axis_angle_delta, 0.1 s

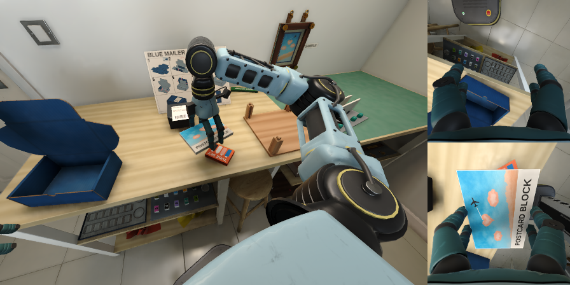R 414 -232 951, 0 0 -100, -100 0 0, 100, tips 19 -58 132, 19 58 132, -19 58 133, -19 -58 133. L 377 291 960, 0 -10 -99, 0 99 -10, 112, tips 19 66 131, 19 -66 131, -19 -66 131, -19 66 131. Base. Head -36 47. Camera 117 -48 1272, 55 -40 -73, -59 -81 0

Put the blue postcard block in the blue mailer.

right position: 0.0 0.0 0.0; rotation: 0.61 -0.78 -0.12 0.1; gripper: 8.5; thumb: 0.0 1.4 0.2; index: 0.0 -2.4 0.3; middle: 0.0 -2.3 0.3; ring: 0.0 2.5 0.3
left position: 0.0 0.0 0.0; rotation: 0.61 -0.73 0.31 0.1; thumb: 0.0 0.0 0.0; index: 0.0 0.0 0.0; middle: 0.0 0.0 -0.1; ring: 0.0 0.0 0.0
base: 0.4 4.2 -2.8
